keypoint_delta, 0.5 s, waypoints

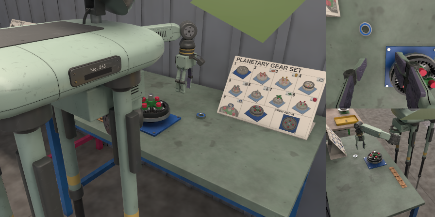R 101 445 1138, -1 100 0, -60 0 -80, 57. Base. Camera 600, 0 44 90, 100 -1 0

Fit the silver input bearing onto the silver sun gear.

R581602504503499501503501501 B500500500
